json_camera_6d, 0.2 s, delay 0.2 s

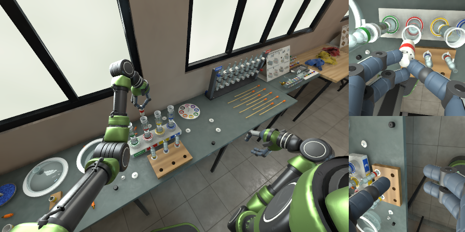R 359 134 667, -24 37 90, 52 83 -20, 41, tips 0 -29 145, 12 28 147, -12 28 147. L -177 -55 778, -11 68 72, 88 -26 39, 0, tips 0 9 145, 12 -14 147, -12 -2 144. Base. Camera 1691, 0 -67 -74
{"right": {"position": [0.359, 0.134, 0.667], "rotation": [0.819, -0.425, 0.386, 0.524, 0.828, -0.200], "gripper": 0.041, "thumb": [0.000, -0.029, 0.145], "index": [0.012, 0.028, 0.147], "middle": [-0.012, 0.028, 0.147]}, "left": {"position": [-0.177, -0.055, 0.778], "rotation": [-0.453, -0.680, 0.576, 0.884, -0.262, 0.386], "gripper": 0.000, "thumb": [0.000, 0.009, 0.145], "index": [0.012, -0.014, 0.147], "middle": [-0.012, -0.002, 0.144]}, "base": [0.000, 0.000, 0.000]}

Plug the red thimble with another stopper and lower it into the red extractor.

{"right": {"position": [0.358, 0.134, 0.667], "rotation": [0.819, -0.425, 0.387, 0.524, 0.828, -0.200], "gripper": 0.041, "thumb": [0.000, -0.030, 0.145], "index": [0.012, 0.029, 0.147], "middle": [-0.012, 0.028, 0.147]}, "left": {"position": [-0.180, -0.039, 0.804], "rotation": [-0.440, -0.665, 0.604, 0.895, -0.269, 0.356], "gripper": 0.000, "thumb": [0.000, 0.005, 0.144], "index": [0.012, -0.007, 0.144], "middle": [-0.012, -0.004, 0.145]}, "base": [0.000, 0.000, 0.000]}
